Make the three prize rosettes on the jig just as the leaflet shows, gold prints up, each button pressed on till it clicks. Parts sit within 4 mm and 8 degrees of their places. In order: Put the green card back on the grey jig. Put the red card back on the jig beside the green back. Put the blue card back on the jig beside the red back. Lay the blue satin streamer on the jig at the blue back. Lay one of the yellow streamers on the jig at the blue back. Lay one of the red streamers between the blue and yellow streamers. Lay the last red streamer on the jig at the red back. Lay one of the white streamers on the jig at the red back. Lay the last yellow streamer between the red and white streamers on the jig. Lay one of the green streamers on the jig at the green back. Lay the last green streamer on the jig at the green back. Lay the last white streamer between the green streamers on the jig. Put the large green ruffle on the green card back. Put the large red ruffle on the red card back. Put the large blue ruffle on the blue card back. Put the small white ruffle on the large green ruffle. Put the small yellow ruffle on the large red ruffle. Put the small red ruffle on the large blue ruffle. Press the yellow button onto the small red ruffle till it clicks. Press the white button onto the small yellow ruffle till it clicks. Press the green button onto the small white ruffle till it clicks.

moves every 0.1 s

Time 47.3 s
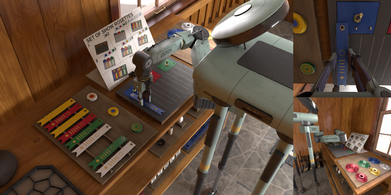C546 R498769505501600499565500576030e565719564

hold
hold
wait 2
R499503500
R499506500
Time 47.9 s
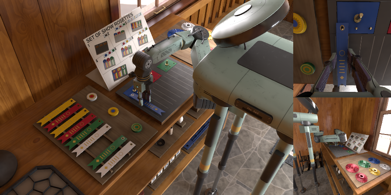C546 R498769504501600499565500576030e565719564

R499507500
R500506500
hold
hold
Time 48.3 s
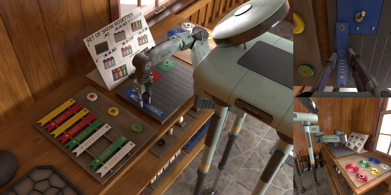C546 R498771504501600499565500576030e565720564

hold
R500500500500501500508
hold
hold
hold
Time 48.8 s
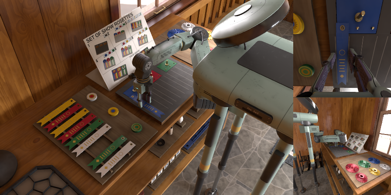C546 R498771504501600499566500575038e565720564

hold
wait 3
R499485500
R496470500500501500500e496482497
R484464499500507500500
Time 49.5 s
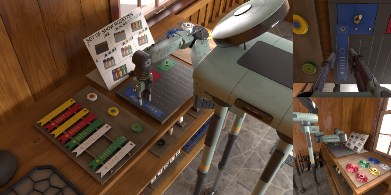C546 R497765504501600499566500575038e564717564

R471468498500513499500
R460481496500517499500
R455493496500519500500e463481490
R455500496500520501500
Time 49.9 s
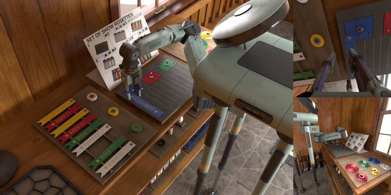C546 R482756503502600498581499559038e551708560

R454501496501520501500
R454501496501520501500
R454501496501520501500
R455500497500520501500e466492484
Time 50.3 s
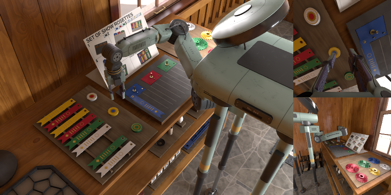C546 R464756502501600499594499533038e536704555

R454501497500520501500e468492483
R453501497500520501500
R453501496501520501500
R454501496501520500500
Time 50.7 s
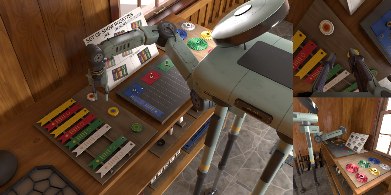C546 R445756500501600499600499505038e522702547

R455501496501520500500e467499476
R453501497501521501500e467499474
R453501497501521501500e468501472
R454501496500520501500e468505471
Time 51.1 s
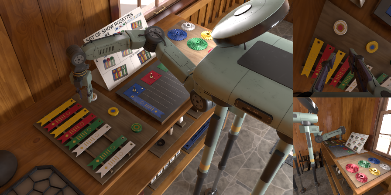C546 R426756499501600499597499477038e507703537

R454501496501520501500e467506467
R453501497501520501500e465507462
R453503497501520501500e466510458
R455510497501520501500e466514454
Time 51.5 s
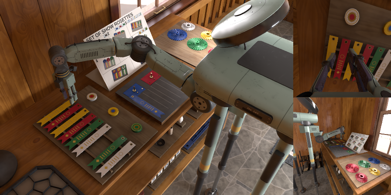C546 R407756497501600499587499451038e493706521

R458518497501519501500e469518452
R471526498501513501500
R486528499
R496520501
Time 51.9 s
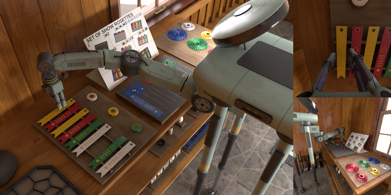C546 R395765496501600499576499435038e484713507

hold
hold
R500499500500501500500
hold
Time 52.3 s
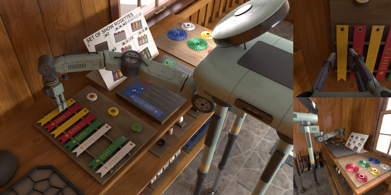C546 R395767496500600500576500435038e484714508

R500500500500500500500
hold
hold
R499507499
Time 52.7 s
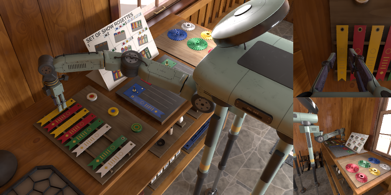C546 R395767496500600500576500435038e484714508

R499514498
R499517498
R500513500500500500497
R501507501
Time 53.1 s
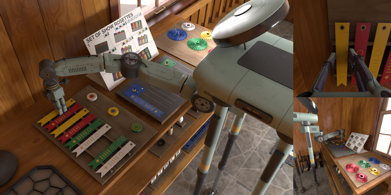C546 R395773496500600500576500435035e484717508

hold
hold
hold
R500500500500500500493
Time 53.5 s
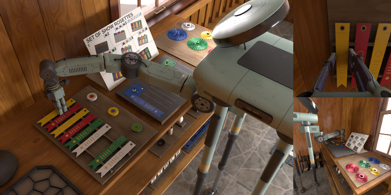C546 R395773496500600500576500435034e484717509

hold
hold
hold
R501500501500500500490
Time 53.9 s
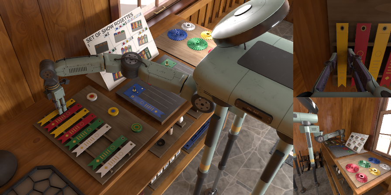C546 R395773496500600500576500435028e484717509

R501500501500500500505
hold
hold
hold
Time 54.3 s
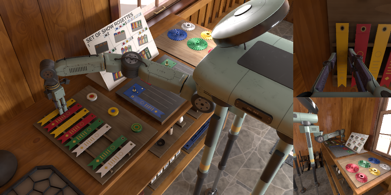C546 R395773496500600500576500435034e484717509

R500500500500500500496
hold
hold
hold
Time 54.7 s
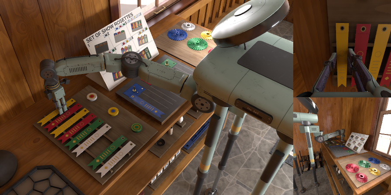C546 R395773496500600500576500435030e484717509

hold
hold
hold
R500486500
R502472500
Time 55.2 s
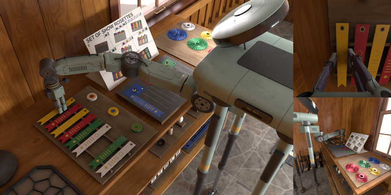C546 R395769496500600500576500435030e484716509

R511461502500496500500
R523462504500491500500
R536473508500486500500e529477542
R545488509500482500500e535482549
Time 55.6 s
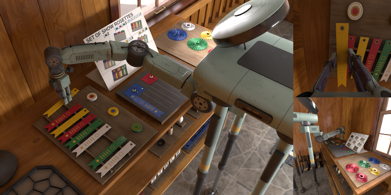C546 R406757498499600500584501446030e491708518

R549498510499481499500e538489548
R549500510499481499500e538493543
R549500510499481499500e538495538
R549500510499481499500e538497534
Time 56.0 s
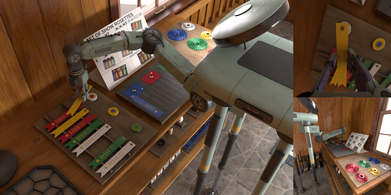C546 R426756502499600500596501471030e507704536

R550500510499480499500e539499532
R550501510500480499500e539500529
R550501510500480499500e539501526
R550501510499481499500e540503524
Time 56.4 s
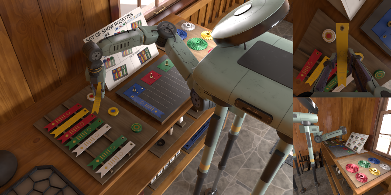C546 R446756506499600500600501498030e523703549

R549500509499481499500e540504521
R550500510499480499500e542506520
R549500510499480499500e541507517
R550501510499481499500e544508516
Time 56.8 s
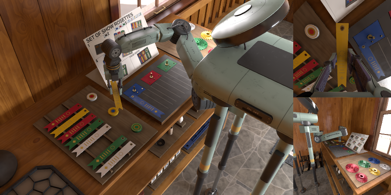C546 R466756510499600499597501526030e541705557

R549501509500481499500
R549500510500481499500
R549500510500481499500
R549501510499481499500e546513506
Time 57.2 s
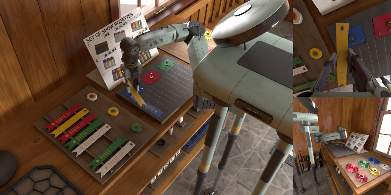C546 R486756514500600499586501550030e559710562

R549501510499480499500e551503501
R549502510499480499500e553498496
R545512508500482499500e549509497
R539523507500485499500e541524498
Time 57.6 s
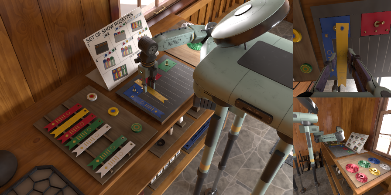C546 R505760517501600499570500571030e581712562

R525528505500490499500e526525499
R512526502500495499500e513518500
R503516500e502507500
R501507500
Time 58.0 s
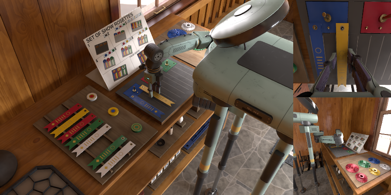C546 R510768518501600499565500576030e588720561

hold
hold
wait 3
R499503500
R498506501499500500500
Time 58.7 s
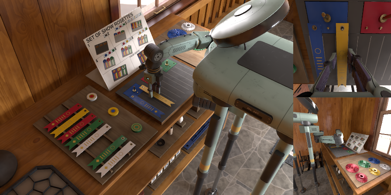C546 R510769518502600499565500576030e588721561

R499507501
R500506501
R500503500
hold
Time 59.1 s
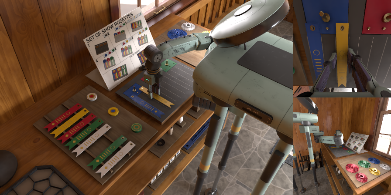C546 R510771519502600498565500576030e588722561

hold
hold
R500500500500500500508
hold
hold
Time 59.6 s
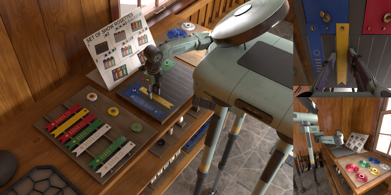C546 R510771519502600498565500576038e588722562

hold
hold
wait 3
R499485500
R496470499500502500500e494482499
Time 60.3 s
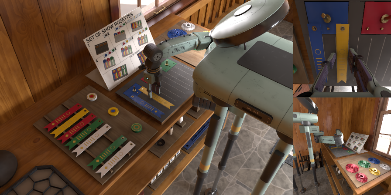C546 R509767519501600498565500576038e588722561

R484463495500507500500e481471500
R470468491500513500500
R460481488500517500500
R454492486500520500500
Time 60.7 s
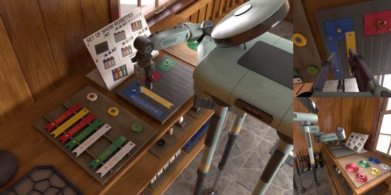C546 R497757515501600498579500562038e575710562

R454499486500520500500e453479496
R453501486500520501500e455480493
R454501487501520501500
R453500486501520501500
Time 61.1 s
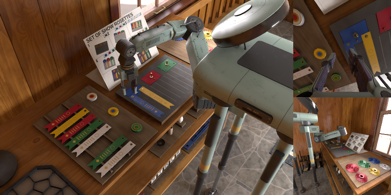C546 R478757509501600499593499537038e556702559

R452500486500520501500
R452500486500521501500e452505489
R454501487500520501500e454507487
R454501486500520501500
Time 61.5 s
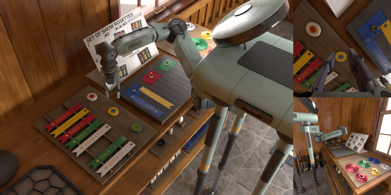C546 R458757504500600498600500509038e536702554

R454501486501520501500
R453500486501520501500
R452501487501520500500e461497475
R454501487500520500500e463497473
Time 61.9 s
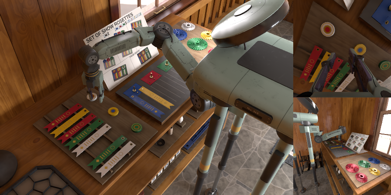C546 R439757498501600499598499481038e519701545

R453500486500521501500e463499471
R453501486501520501500e464502469
R453501487501520501500e465504467
R453502487500520501500e465506464
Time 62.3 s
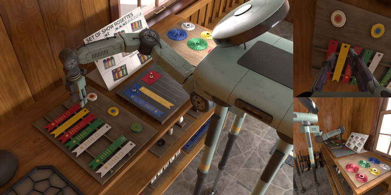C546 R419756492500600500588499453038e503702532

R455509487500519501500e467510463
R458517488501518501500
R471526492501513501500
R486528497
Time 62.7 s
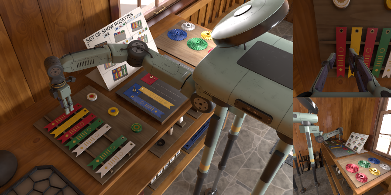C546 R405764488500600500576500435038e491707518

R496519501500502501500
R499508501
hold
hold
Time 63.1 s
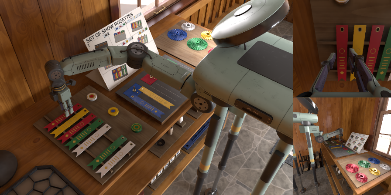C546 R405767488499600500576500435038e490710518

hold
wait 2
R499507499
R498513499
R499516499
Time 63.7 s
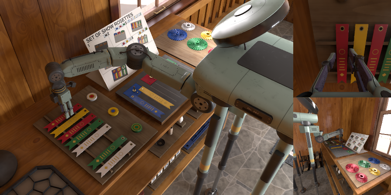C546 R404771488500600500576500435038e490712518

R499512500e499503500
R500507500
hold
hold
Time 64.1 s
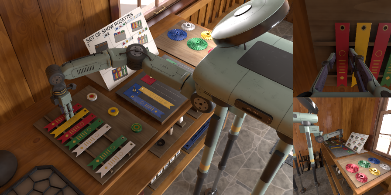C546 R404773487500600500576500435038e490712518

R500500500500500500497
hold
R501500501500500500491
hold
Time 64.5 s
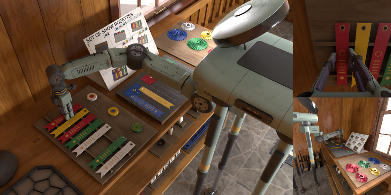C546 R404773488500600500576500435033e490712518

hold
hold
hold
R500500501
R501500501
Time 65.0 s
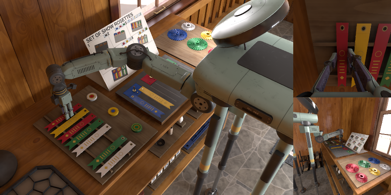C546 R404773488500600500576500435029e490712519

hold
hold
hold
R500486500
